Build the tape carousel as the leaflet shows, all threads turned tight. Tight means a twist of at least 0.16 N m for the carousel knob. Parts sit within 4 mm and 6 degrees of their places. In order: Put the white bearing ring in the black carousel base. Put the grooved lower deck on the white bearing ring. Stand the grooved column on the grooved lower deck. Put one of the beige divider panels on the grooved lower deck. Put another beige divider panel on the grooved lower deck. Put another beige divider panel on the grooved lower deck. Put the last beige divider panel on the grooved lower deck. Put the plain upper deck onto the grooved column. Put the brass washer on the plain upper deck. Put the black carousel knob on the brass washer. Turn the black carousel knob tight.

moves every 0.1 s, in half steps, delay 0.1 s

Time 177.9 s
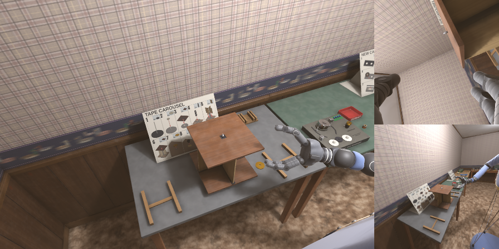C543 R573676398402487515481586452130t500423677i515575678m485575678e751634359

R503490508476478478500t500502500i500495500m500496500
R507494510475480476500t500503500i500495500m500495500
R511500512477482475500t500503500i500496500m500496500
R513506510478484474500t500504500i500495500m500495500
R517514510479484471500t500504500m500496500
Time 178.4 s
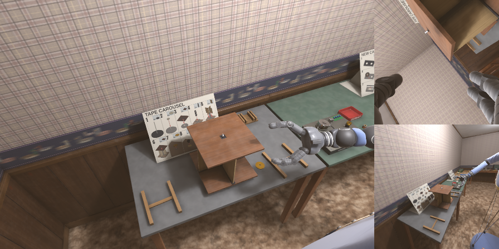C543 R574675401400508498508573432119t500427677i515569678m485568678e753620364

R519520509479486468500t500507500i500495500m500495500
R520524507481488467500t500504500i500496500m500496500
R519528506481490467500t500507500i500495500m500494500
R520536503482492466500t500502500i500496500m500496500
R518540501484494462500t500506500i500495500m500495500
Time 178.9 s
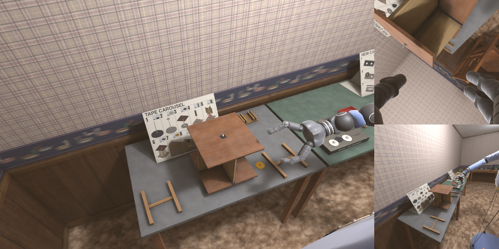C543 R580682403407533483533553422106t500434677i515562678m485562678e752611369

R516542501487496462500t500502500i500496500e474472539
R514544502487498462500t500507500i500495500m500495500e468474544
R512546503489500461500t500503500i500496500e463476547
R508548504491500462500t500507500i500495500m500495500
R502546506495502459500t500502500i500496500m500496500
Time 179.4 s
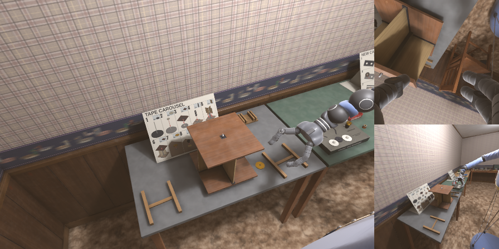C543 R585695404423558474549529418092t500441677i515556678m485556678e744605380

R499544508496506461500t500506500i500495500m500495500
R494542512499508461500t500502500i500496500m500496500
R492542516500508460500t500504500i500495500m500495500
R487536522500510460500t500505500i500496500m500496500
R483534527503512460500i500495498m500495498e413480567
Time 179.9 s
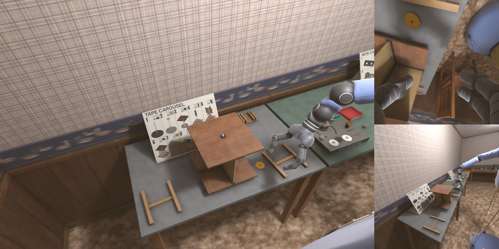C543 R586708408445580475551508414081t500446677i515550678m485550678e730602394

R481534531506512461500t500505499i500496496m500496496e407478566
R481530534508512464500t500505496i500495493m500495493
R483530537511514464500t500505495
R484530539513516463500t500505492i500496493m500496493
R492534536514516465500t500505493
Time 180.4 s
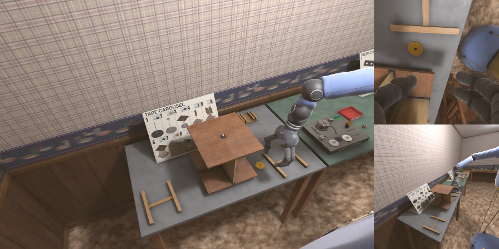C543 R583718417472595485541497409065t500454673i515542672m485542672e706598410

R499536533515516467500t500506499i500496499m500496499
R505542526516516471500t500500499i500498497m500498497
R507548520514514475500t500502495e428514524
R499552508508508484500t500506498i500495498m500495498e445520516
R486548501t500499500i500500499m500500499
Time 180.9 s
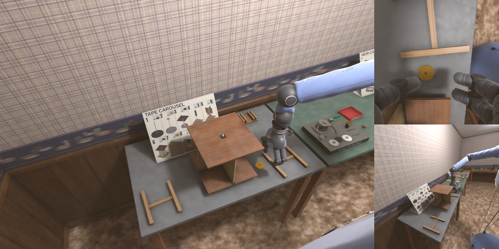C543 R584730426498600498527499404055t500460667i515537666m485537666e684599419

R488530497t500501500i500499500m500499500
R494510495t500504498i500496498m500497498
Rt500500498i500501500m500501500
Rt500498498i500502500m500502500
R497500500
